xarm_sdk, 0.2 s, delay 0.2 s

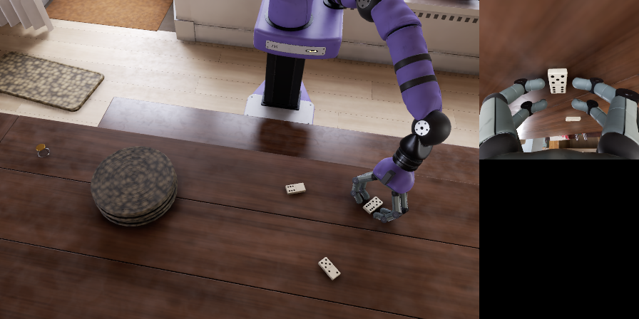R 716 283 8, 34 -28 -90, 65 76 1, 38, tips 18 -27 130, 18 27 130, -18 27 131, -18 -27 131. Camera 1248 52 855, -59 -11 -80, -19 98 0
arm.set_servo_cartesian([715.7, 283.4, 7.6, 179.6, 26.0, 139.4])
arm.set_gripper_position(254)
arm.move_thumb(18.4, -27.1, 130.3)
arm.move_index(18.4, 26.6, 130.2)
arm.move_middle(-18.4, 26.9, 130.7)
arm.move_ring(-18.4, -26.9, 130.7)

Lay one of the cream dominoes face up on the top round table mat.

arm.set_servo_cartesian([717.4, 280.7, 7.3, 179.7, 26.1, 139.2])
arm.set_gripper_position(182)
arm.move_thumb(18.4, -24.7, 130.3)
arm.move_index(18.4, 23.8, 130.2)
arm.move_middle(-18.4, 24.0, 129.7)
arm.move_ring(-18.4, -24.0, 129.7)
